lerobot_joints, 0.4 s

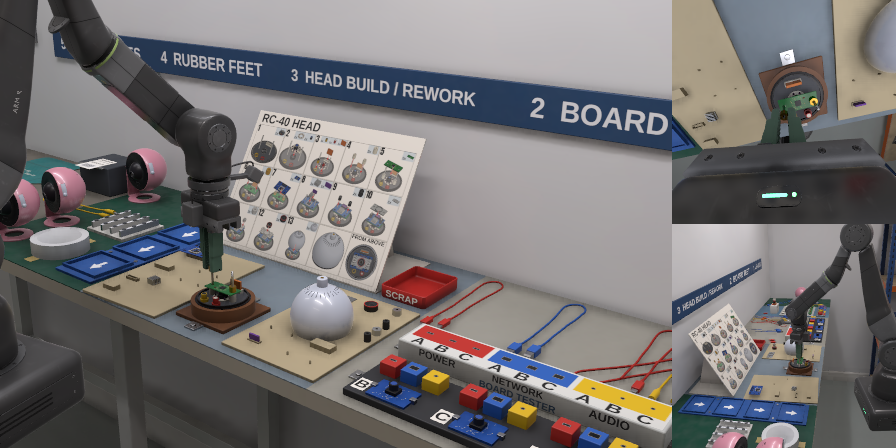R joints 21 29 104 0 47 0, 404 -202 87, 0 0 -100, -35 -94 0, 10. Torso joints 435. Base. Camera -630 -959 596, 84 43 -33, 45 -89 1
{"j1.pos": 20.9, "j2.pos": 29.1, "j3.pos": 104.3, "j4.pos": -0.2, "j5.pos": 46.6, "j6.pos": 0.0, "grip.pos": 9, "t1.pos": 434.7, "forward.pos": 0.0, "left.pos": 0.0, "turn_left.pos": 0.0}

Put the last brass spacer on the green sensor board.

{"j1.pos": 21.0, "j2.pos": 31.2, "j3.pos": 104.9, "j4.pos": -0.3, "j5.pos": 44.0, "j6.pos": -0.1, "grip.pos": 7, "t1.pos": 434.7, "forward.pos": 0.0, "left.pos": 0.0, "turn_left.pos": 0.0}
